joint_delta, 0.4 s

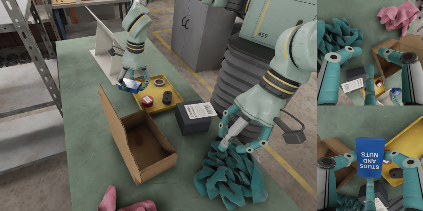R joints 101 47 -109 95 -117 89 23, 554 -303 1006, 13 -5 -99, -99 3 -13, 54, tips 0 -35 146, 30 18 146, -30 18 146. L joints 102 32 -95 99 -123 91 37, 585 118 1101, 34 -10 -93, 93 -6 35, 40, tips 0 28 147, 24 -14 147, -24 -14 147. Torso joints 430. Base. Camera 882 171 1460, -50 -50 -71, -72 69 3

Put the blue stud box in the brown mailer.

R473341529386514506525485t500516495i482487492m519489493 L500501500501500500501499t500499500i500500500m501501500 B500500500
